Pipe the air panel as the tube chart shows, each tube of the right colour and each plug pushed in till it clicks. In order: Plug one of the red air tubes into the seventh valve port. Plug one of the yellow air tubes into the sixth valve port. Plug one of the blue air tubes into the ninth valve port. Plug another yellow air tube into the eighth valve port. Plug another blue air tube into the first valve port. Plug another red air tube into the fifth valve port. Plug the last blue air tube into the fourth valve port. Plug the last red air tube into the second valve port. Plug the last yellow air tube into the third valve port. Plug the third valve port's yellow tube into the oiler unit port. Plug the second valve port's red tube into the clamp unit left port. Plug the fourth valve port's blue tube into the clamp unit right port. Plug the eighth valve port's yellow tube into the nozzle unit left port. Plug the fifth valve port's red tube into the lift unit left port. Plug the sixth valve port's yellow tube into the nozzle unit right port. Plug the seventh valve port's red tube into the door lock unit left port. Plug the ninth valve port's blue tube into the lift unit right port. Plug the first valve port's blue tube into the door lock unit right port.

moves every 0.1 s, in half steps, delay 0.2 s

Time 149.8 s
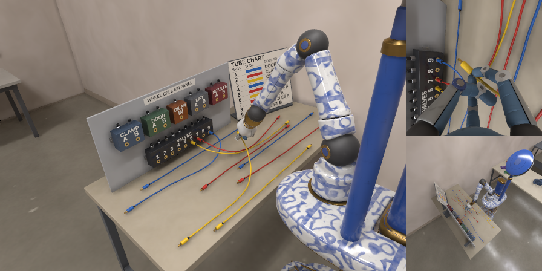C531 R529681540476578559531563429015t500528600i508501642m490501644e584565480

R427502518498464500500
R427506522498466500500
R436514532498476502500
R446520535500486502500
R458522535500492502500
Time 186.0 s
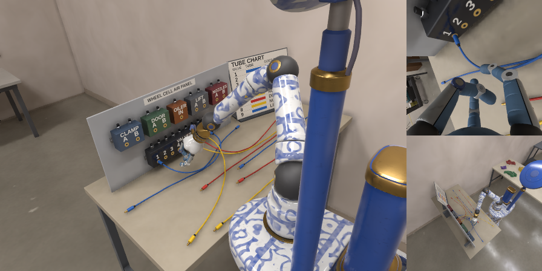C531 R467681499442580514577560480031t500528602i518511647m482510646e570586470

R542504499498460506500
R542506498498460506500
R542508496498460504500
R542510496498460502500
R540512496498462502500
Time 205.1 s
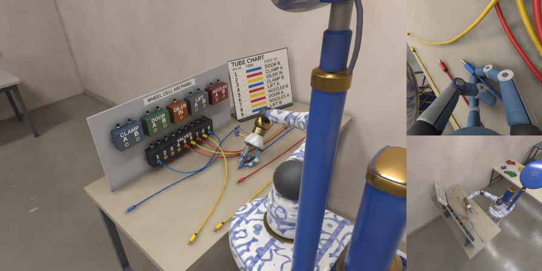C531 R533705515452575454554566552017t500528600i511504644m492504643e600639474

Ri484496492m516494490
Rt500501502m516495490
Ri486500493
Rm515499491
Rt500500498i487502494
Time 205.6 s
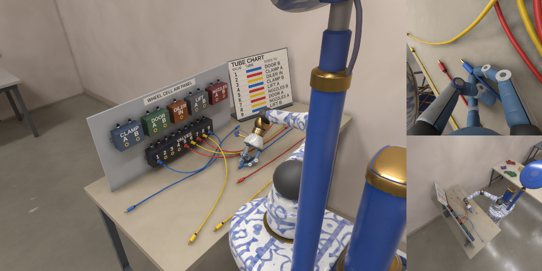C531 R533706515452575454554566552015t500528602i510501643m492501643e600640474

hold
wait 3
R502474502
R502450504500504500500
R488442503500516500500
R474448500500528500500
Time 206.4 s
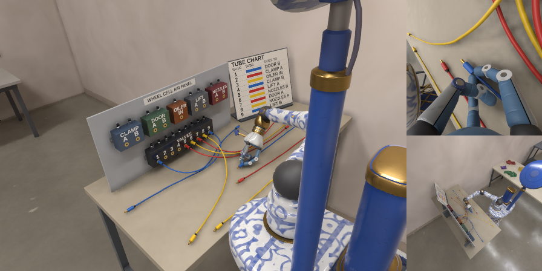C531 R533701516452575455555566551015t500528600i510502643m492502643e601637473

R464458498500534500500
R462466496500536500500e525468480
R460470494500536500500e521462481
R462470496500538500500e521464479
R460470496500538500500
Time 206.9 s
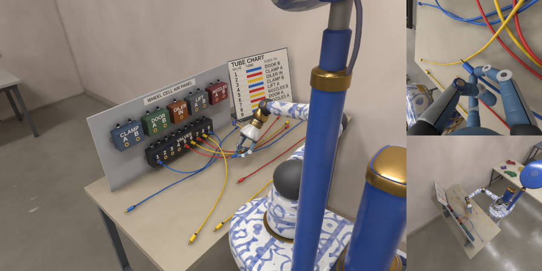C531 R524690516441576471568565533015t500528600i510502643m492502643e607628468

R458472497500536500500
R458478497500536498500
R458480497500538498500
R456484497500538500500
R454488497500538500500
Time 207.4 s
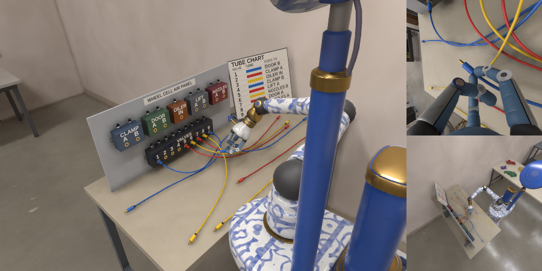C531 R512683516437577492577564508015t500528600i510502643m492502643e609616464

R454490497500538500500
R454494497500536500500
R452496497500536500500
R450500497500538498500
R450502495500538498500
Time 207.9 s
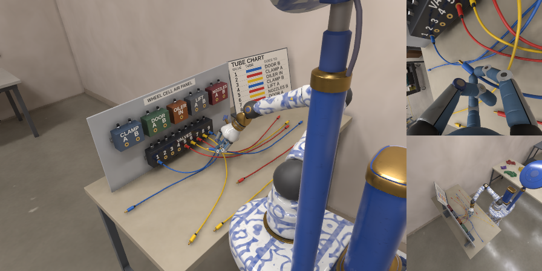C531 R500681515438577514575563481015t500528600i510502643m492502643e599598464

R450502495500536498500
R450500497500536498500
R450498499500538498500
R448498501502538498500
R446500509502536498500
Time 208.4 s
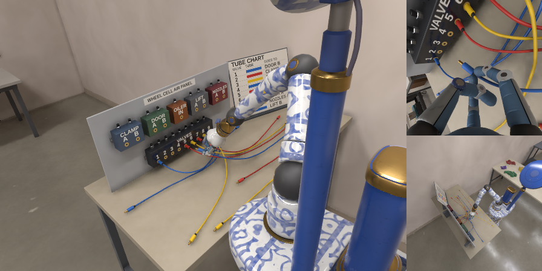C531 R486682515447579532565562456015t500528600i510502643m492502643e564573459

R447506521502528498500
R450518533502518498500e393512488
R460524532500510498500e422522503
R469522526e450522509
R485512517502502498500e474514506
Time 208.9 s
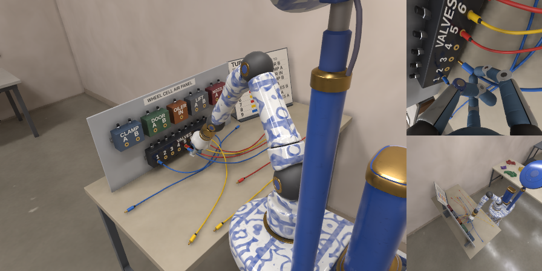C531 R473685521456579543555562444015t500528600i510502643m492502643e534571454

R496504506502502498500
hold
hold
R489514511496506494500
R477524521489512491500
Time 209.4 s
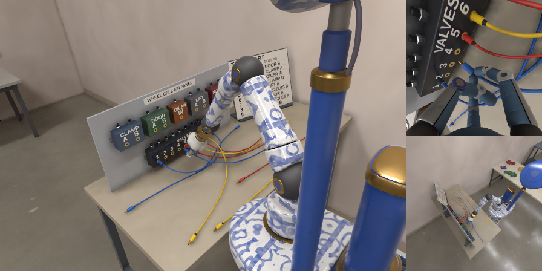C531 R472687523457579544555562443015t500528600i510502643m492502643e530573455

R473522526491512490500
R479512523496508494500
R489506513498504498500
hold
R500500500
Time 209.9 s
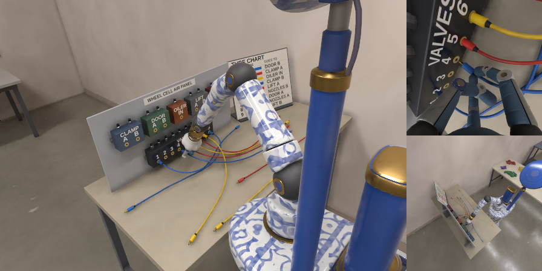C531 R466692528465584542553555436015t500528600i510502643m492502643e526579459

hold
R500498500
hold
hold
hold
R498500500
